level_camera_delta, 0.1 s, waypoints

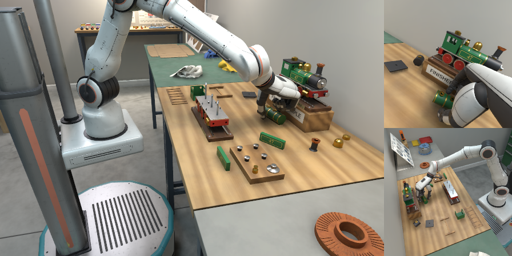R 300 382 824, 8 95 30, 91 -20 37, 27, tips 21 33 176, 21 101 178, 9 62 105, -14 57 94, -30 55 84. Base. Camera 1260, 0 48 88, 100 -1 0

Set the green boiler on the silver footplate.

R500501500500500500494t500504500i500496500m500500499l500500500 B499500500
